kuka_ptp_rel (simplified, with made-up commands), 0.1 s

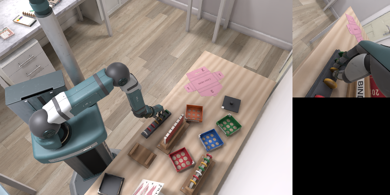R joints -100 72 103 -36 -19, -32 517 38, 18 13 -98, -42 90 4, 3, tips 15 36 124, 24 54 126, 6 55 125. Torso joints 819. Base. Camera 604 266 1285, -54 15 -83, 37 93 -7

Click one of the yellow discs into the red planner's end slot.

PTP_REL {A1 0.01, A2 -0.64, A3 0.50, A4 0.14, A5 -0.01}
GRIP(0.0)
SET_thumb({thumb_x 0.8, thumb_y 5.0, thumb_z -2.2})
SET_index({index_x -0.7, index_y -2.3, index_z -0.8})
SET_middle({middle_x -0.3, middle_y -2.6, middle_z -1.4})
